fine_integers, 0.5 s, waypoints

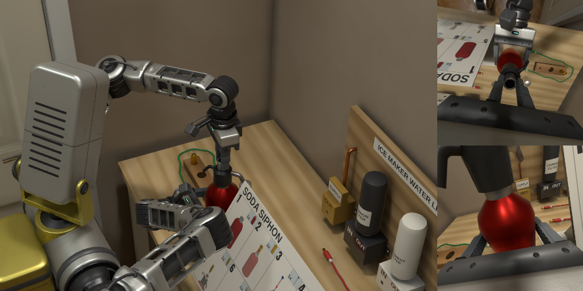R 478 128 127, 97 -6 -24, -6 -100 0, 92. L 477 128 274, 0 0 -100, 15 99 0, 26. Base. Camera -150 -1076 1450, 35 69 -64, 89 -46 -1
47768,12769,12690,24422,-770,19111,9159,47713,12771,27446,2426,31307,16,2574,0,0,0

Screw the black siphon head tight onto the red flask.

47768,12773,12711,24416,-770,19122,8131,47717,12771,27440,19186,24858,-2,2010,-2,1,0
